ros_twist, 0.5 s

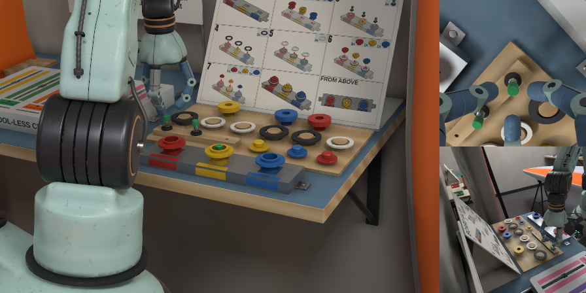R 351 293 924, 0 0 -100, 88 47 0, 34, tips 0 -25 146, 21 13 147, -22 12 146. Camera -546 -739 1431, 65 64 -41, 69 -72 -4

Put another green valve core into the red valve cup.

twist: {linear: {x: -0.001, y: 0.002, z: -0.033}, angular: {x: 0.00, y: 0.00, z: 0.00}}
gripper: {position: 0.015}
thumb: {thumb_x: 0.000, thumb_y: 0.016, thumb_z: 0.000}
index: {index_x: -0.015, index_y: -0.008, index_z: 0.000}
middle: {middle_x: 0.011, middle_y: -0.006, middle_z: 0.000}
